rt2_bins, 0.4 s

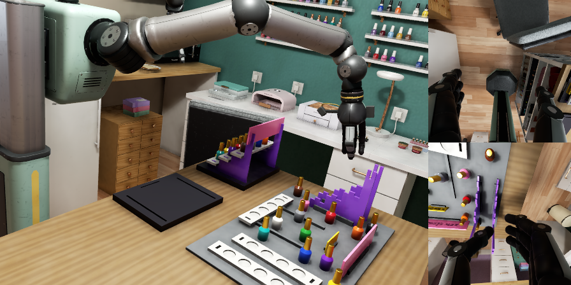R 462 -790 1055, 11 -23 -97, 98 21 6, 20, tips 0 -20 145, 23 18 146, 0 18 146, -23 18 146. L 585 79 1158, 0 0 -100, 0 -100 0, 126, tips 0 76 145, 23 -74 147, 0 -74 147, -23 -74 147. Base. Camera -608 -1064 1397, 77 54 -34, 61 -78 14

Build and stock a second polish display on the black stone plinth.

0 125 90 92 120 125 89 215 128 128 128 128 128 128 128 128 128 128 128 128 128 128 128 128 128 128 0 128 128 128 128 128 128 128 128 128 128 128 128 128 128 128
